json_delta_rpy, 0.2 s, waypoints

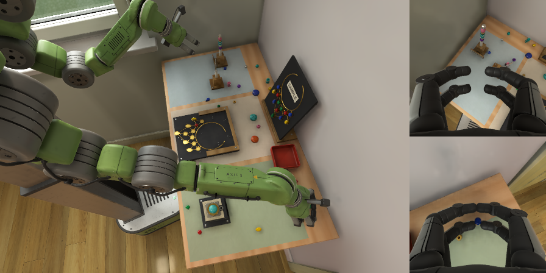R 609 -506 29, 45 -34 -82, -59 -80 0, 0, tips 18 -8 130, 18 5 130, -18 12 131, -18 -12 131. L 497 203 201, 54 20 -82, 34 -94 0, 22, tips 18 19 130, 18 -19 131, -18 -19 131, -18 19 131. Base. Camera 314 -494 804, 11 44 -89, 91 -40 -8

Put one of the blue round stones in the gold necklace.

{"right": {"position": {"x": -2.3, "y": 52.8, "z": 11.5}, "rotation": {"roll": 2.3, "pitch": 3.1, "yaw": 3.1}, "thumb": {"thumb_x": 0.0, "thumb_y": 1.9, "thumb_z": -0.9}, "index": {"index_x": 0.0, "index_y": -2.7, "index_z": -1.8}, "middle": {"middle_x": 0.0, "middle_y": -3.8, "middle_z": -1.7}, "ring": {"ring_x": 0.0, "ring_y": 3.7, "ring_z": -1.7}}, "left": {"position": {"x": -0.2, "y": 0.5, "z": -0.1}, "thumb": {"thumb_x": 0.0, "thumb_y": 0.7, "thumb_z": -0.1}, "index": {"index_x": 0.0, "index_y": -0.1, "index_z": -0.1}, "middle": {"middle_x": 0.0, "middle_y": -0.3, "middle_z": 0.0}, "ring": {"ring_x": 0.0, "ring_y": -0.1, "ring_z": 0.1}}, "base": {"forward": 0.0, "left": -0.1, "turn_left": 0.0}}
